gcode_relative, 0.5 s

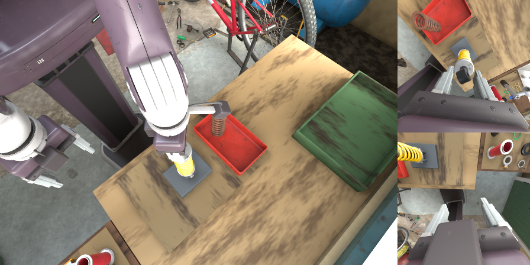R 316 -218 288, -1 0 -100, 1 -100 0, 79. L 469 -52 272, 0 1 -100, 55 -83 -1, 47. Base. Camera 620 -158 721, -27 31 -91, 81 59 -4

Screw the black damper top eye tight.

T2 G91 G1 X0.2 Y-0.2 Z0.2 A0.4 B-0.2 C61.4 S47.2
